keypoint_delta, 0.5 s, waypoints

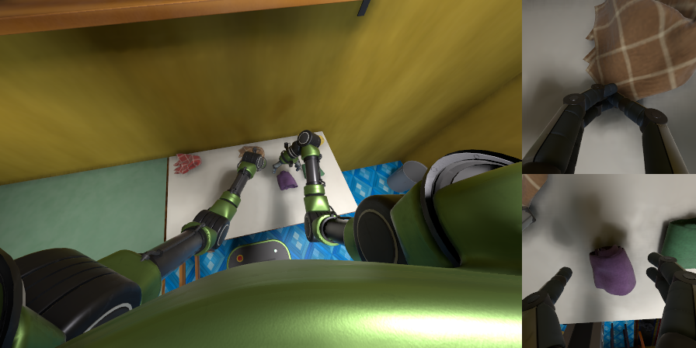R 130 808 438, 0 100 -1, 98 1 19, 108, tips 0 -63 146, 12 62 147, -12 62 147. L -62 881 495, -39 87 32, 91 31 27, 0, tips 0 7 142, 12 3 145, -12 2 144. Base. Head -11 63. Camera 900, 0 89 45, 100 0 0

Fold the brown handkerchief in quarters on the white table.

R500500500495500500504500501t500500500i500500500m500500500 L498501472501500500501500500t500483491i500515491m500512493 B500500500 E500500
